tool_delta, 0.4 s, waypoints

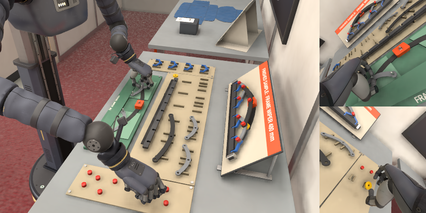R -31 629 471, 0 100 0, 97 0 -26, 19, tips 17 23 107, 17 70 108, 6 44 74, -10 40 66, -22 39 59. L -65 645 1038, -1 100 1, -97 -1 25, 5, tips 18 -32 107, 19 -59 108, 7 -45 63, -10 -43 56, -22 -42 51. Camera 658, 1 58 81, 100 -2 0

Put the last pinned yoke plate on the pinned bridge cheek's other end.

R500500500499500501501t500500500i500500500m500499499r500500500l500500500 L500500506500500500496t500495497i501506497m500500500r500500500l500500500
